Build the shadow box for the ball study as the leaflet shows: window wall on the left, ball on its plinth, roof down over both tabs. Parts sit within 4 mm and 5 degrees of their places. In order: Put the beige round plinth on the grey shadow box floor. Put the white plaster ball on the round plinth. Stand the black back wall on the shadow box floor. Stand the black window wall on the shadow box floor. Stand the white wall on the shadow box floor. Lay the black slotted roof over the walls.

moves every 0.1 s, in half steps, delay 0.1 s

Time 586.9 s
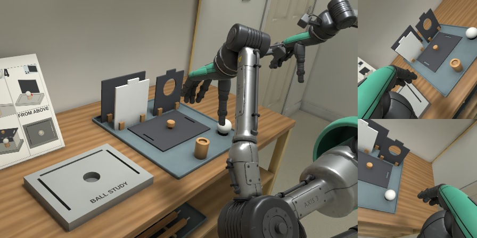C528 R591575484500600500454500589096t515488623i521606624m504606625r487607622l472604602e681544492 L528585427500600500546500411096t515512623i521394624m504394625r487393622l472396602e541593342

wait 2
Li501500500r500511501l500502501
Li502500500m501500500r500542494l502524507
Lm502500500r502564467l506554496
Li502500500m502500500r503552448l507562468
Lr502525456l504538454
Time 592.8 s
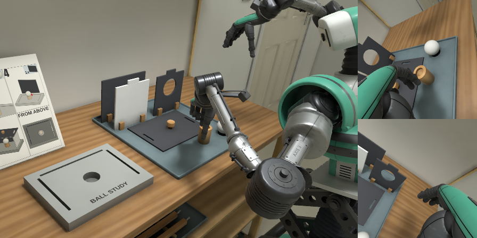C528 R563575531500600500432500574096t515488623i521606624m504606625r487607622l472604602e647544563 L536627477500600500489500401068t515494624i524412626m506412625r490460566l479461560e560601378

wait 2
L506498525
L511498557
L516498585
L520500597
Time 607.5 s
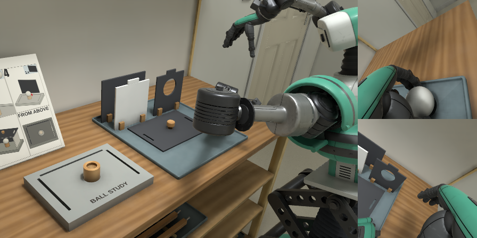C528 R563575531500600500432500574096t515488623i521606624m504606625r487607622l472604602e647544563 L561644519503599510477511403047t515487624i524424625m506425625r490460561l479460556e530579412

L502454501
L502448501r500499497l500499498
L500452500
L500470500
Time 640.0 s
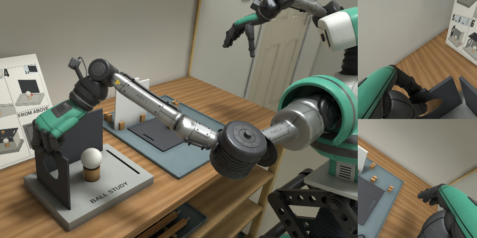C528 R563575531500600500432500574096t515488623i521606624m504606625r487607622l472604602e647544563 L439614411486599509574505567005t516464625i523444626m508446626r490458556l478459551e541590393

L502438501t500506499i500493499m500492499r500501502l500501501
L502442501t499510499i500490499m499489499l501502505
L500464500t499507500i501491500r500501506l501502505
L500488500t499504500r500501504l501502504
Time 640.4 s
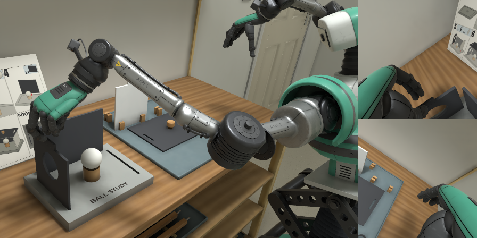C528 R563575531500600500433500574096t515488623i521606624m504606625r487607622l472604602e647544563 L439602411486599509574505567020t516471624i523436625m507437625r490459558l478460554e540586394

Lm499498501l500500504
Lr500500502
L501498503t500502500i500498500m499498500r500500502l500500503
L505496515498508499500t500505500i500495500m500495500r500500502
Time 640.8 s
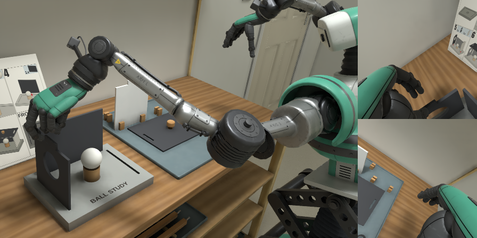C528 R563575531500600500432500574096t515488623i521606624m504606625r487607622l472604602e647544563 L439602411486599509574505567025t515473624i524433625m506433626r490460563l478461558e540585395

L508494531496516501500i500496500r500500502
L515496552494526500500m500497500r500500502
L523496572492534499500
L528498587492536497500
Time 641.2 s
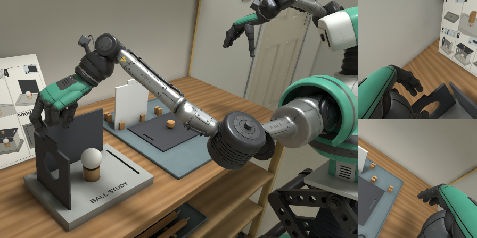C528 R563575531500600500432500574096t515488623i521606624m504606625r487607622l472604602e647544563 L441601419487599507583507556034t515478624i524429626m506429625r490460565l479461560e540586394

L530498594492536497500
L530498598492536497500
L533498603492536499500
L534500606494536500500
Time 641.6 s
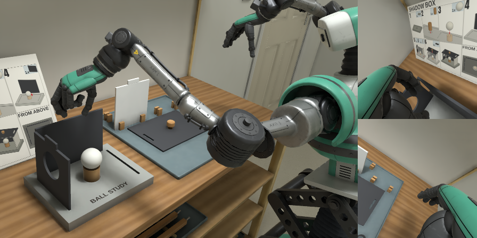C528 R563575531500600500432500574096t515488623i521606624m504606625r487607622l472604602e647544563 L448601439490599504594508532034t515478624i524429626m506429625r490460565l479461560e539585395

L534500606494536498500
L534500606492536497500
L536500607492536497500
L536500607494536498500e483468534
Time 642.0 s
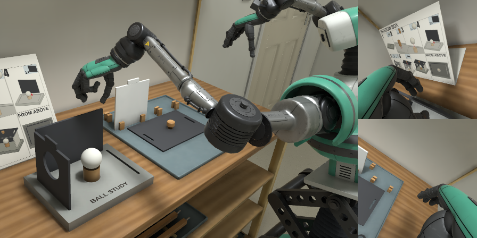C528 R563575531500600500432500574096t515488623i521606624m504606625r487607622l472604602e647544563 L455601461491600500599509506034t515478624i524429626m506429625r490460565l479461560e537578399

L536500607494536498500
L536500605494536498500
L536498605492536499500
L535498602492536499500
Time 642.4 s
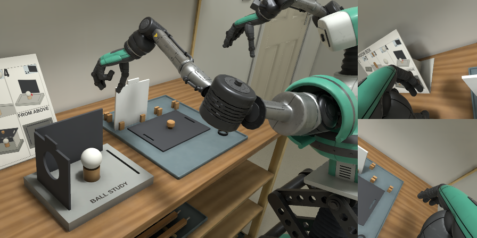C528 R563575531500600500432500574096t515488623i521606624m504606625r487607622l472604602e647544563 L462601483492600497598507479034t515478624i524429626m506429625r490460565l479461560e534571407

L536498600494536498500
L533500595494536498500
L531500590494536500500
L528498580494536500500
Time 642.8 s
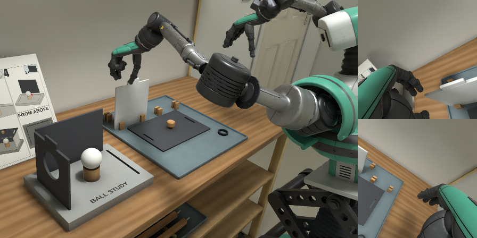C528 R563575531500600500433500574096t515488623i521606624m504606625r487607622l472604602e647544563 L470601504492599492589504454034t515478624i524429626m506429625r490460565l479461560e532563418

L525498571494536498500
L518498549494530498500
L511498528496520499500
L505498510500510500500
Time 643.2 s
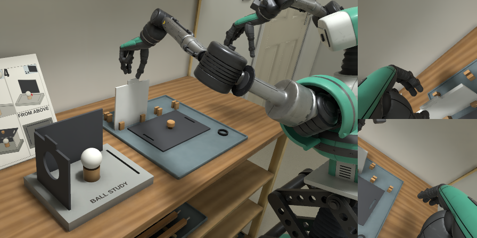C528 R563575531500600500432500574096t515488623i521606624m504606625r487607622l472604602e647544563 L474601518491599489575500434034t515478624i524429626m506429625r490460565l479461560e531559429

L501498503
hold
L500498500500500500500
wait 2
L501520496t500496500i500503500m500503500
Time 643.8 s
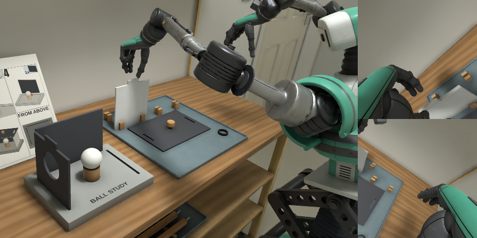C528 R563575531500600500432500574096t515488623i521606624m504606625r487607622l472604602e647544563 L474601518491599490574500432034t515478624i524429626m506429625r490460565l479461560e531559429

L501538492t500494500i500505500m500505500
L499548491t500494500i500506500
L499548496t500495500i500506500m500505500e492524493
L501544498t500496500i500506500m500505500e493520495
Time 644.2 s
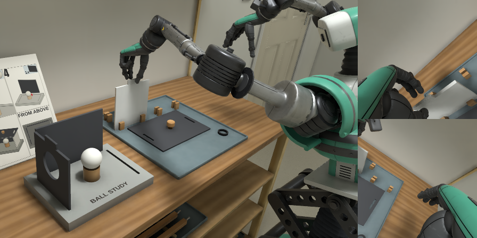C528 R563575531500600500432500574096t515488623i521606624m504606625r487607622l472604602e647544563 L474607517491599490574500432025t515473624i524433626m506433625r490460565l479461560e530561427

L501538498t500496500i500506500m500505500
L500520500t500496500i500506500m500505500
L500508500t500495500i500506500m500505500
Lt500495500i500506500m500505500
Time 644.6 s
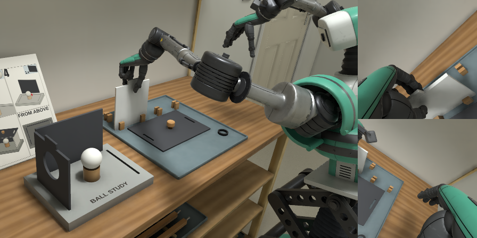C528 R563575531500600500432500574096t515488623i521606624m504606625r487607622l472604602e647544563 L474615517491599490574500432014t515468625i524441626m506439625r490460565l479461560e529564427

Lt500495500i500506500m500505500
Lt500495500i500506500m500505500
Lt499500500i500502499m500505500
Lt500497499i499504499m500501500
